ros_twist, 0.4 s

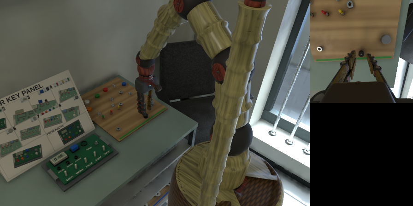R 528 -119 64, 0 0 -100, 0 -100 0, 35. Base. Camera -213 612 946, 53 -57 -63, -72 -70 2

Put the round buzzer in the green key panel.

twist: {linear: {x: 0.000, y: 0.002, z: -0.003}, angular: {x: 0.00, y: 0.00, z: 0.00}}
gripper: {position: 0.035}
cmd_vel: {linear: {x: 0.000, y: 0.000}, angular: {z: 0.000}}
